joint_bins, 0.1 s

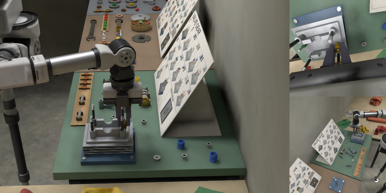R joints 97 103 -82 118 -75 91 -69, 577 -253 100, 0 0 -100, 100 1 0, 15. Torso joints 584. Base. Camera 626 -1435 890, 1 86 -51, 100 -2 -1

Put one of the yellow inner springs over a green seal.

128 127 127 129 127 127 128 0 128 128 128 128
